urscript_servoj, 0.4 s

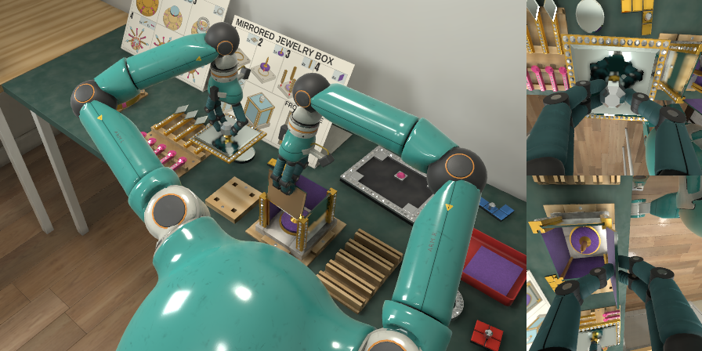R joints 147 24 -75 85 124 -88 -86, 341 160 988, -15 9 -98, -99 -2 15, 0, tips 0 -7 144, 12 8 146, -12 8 146. L joints 147 110 -90 114 -66 106 -53, 397 387 994, 0 0 -100, -1 -100 0, 22, tips 0 19 144, 12 -19 146, -12 -20 146. Torso joints 335. Base. Camera -300 -313 1798, 54 46 -70, 64 -77 0
servoj([2.5648, 0.4105, -1.3120, 1.4802, 2.1665, -1.5341, -1.4974]) # right
rq_move(255) # right
set_thumb([0.000, -0.007, 0.144]) # right
set_index([0.012, 0.008, 0.146]) # right
set_middle([-0.012, 0.008, 0.146]) # right
servoj([2.5602, 1.9164, -1.5755, 1.9982, -1.1561, 1.8584, -0.9240]) # left
rq_move(211) # left
set_thumb([0.000, 0.019, 0.144]) # left
set_index([0.012, -0.019, 0.146]) # left
set_middle([-0.012, -0.020, 0.146]) # left
set_torso([0.335])
set_base([0.000, 0.000, 0.0000])

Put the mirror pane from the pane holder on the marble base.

servoj([2.5638, 0.3334, -1.3617, 1.3983, 2.1764, -1.5669, -1.5207]) # right
set_thumb([0.000, 0.020, 0.127]) # right
set_index([0.012, -0.014, 0.133]) # right
set_middle([-0.012, -0.017, 0.133]) # right
servoj([2.5604, 1.9150, -1.5752, 1.9980, -1.1555, 1.8590, -0.9227]) # left
rq_move(241) # left
set_thumb([0.000, -0.009, 0.131]) # left
set_index([0.012, 0.006, 0.135]) # left
set_middle([-0.012, 0.006, 0.134]) # left
set_base([0.000, 0.000, -0.0001])
